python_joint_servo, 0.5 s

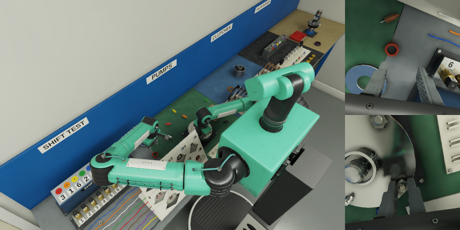R joints 34 31 -67 115 -136 98 166, 414 -98 78, 0 0 -100, -100 9 0, 16. L joints 88 42 -114 108 -100 67 -99, 526 200 159, 0 1 -100, -22 98 1, 45. Torso joints 838. Base. Camera -68 572 1273, 48 -42 -77, -69 -73 -2
right.servo_j([0.602, 0.544, -1.177, 2.004, -2.378, 1.707, 2.897])
right.gripper.move(0.016)
left.servo_j([1.534, 0.738, -1.983, 1.886, -1.749, 1.170, -1.731])
left.gripper.move(0.045)
torso.move(0.838)
base.move(0.000, 0.000, 0.000)

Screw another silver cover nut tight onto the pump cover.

right.servo_j([0.746, 0.586, -1.347, 2.011, -2.295, 1.605, 2.224])
right.gripper.move(0.027)
left.servo_j([1.536, 0.739, -1.983, 1.888, -1.749, 1.172, -1.730])
torso.move(0.837)
